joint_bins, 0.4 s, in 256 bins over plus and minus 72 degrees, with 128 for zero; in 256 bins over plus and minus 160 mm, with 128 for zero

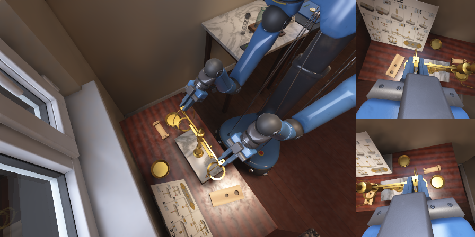R joints 5 22 129 -5 -110 4, 581 -276 342, 65 -14 -75, -21 -98 0, 15. L joints -21 32 110 -5 -100 6, 646 22 342, 65 -15 -74, -22 -98 1, 15. Torso joints 684. Base. Camera 878 70 1054, -28 -39 -88, -73 68 -6

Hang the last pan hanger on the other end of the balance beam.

127 128 128 127 128 129 1 128 128 128 128 128 128 1 128 128 128 128
